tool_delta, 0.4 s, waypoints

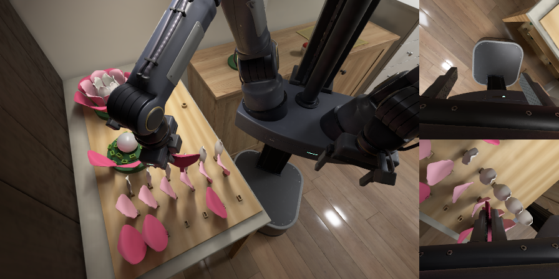R -94 465 287, 9 97 20, 18 -22 96, 6. L 346 481 251, 0 100 0, -92 0 38, 100. Base. Camera 684, 1 80 59, 100 -2 0

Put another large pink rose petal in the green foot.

R545548501495535434499 L500500500500500500500 B500500500
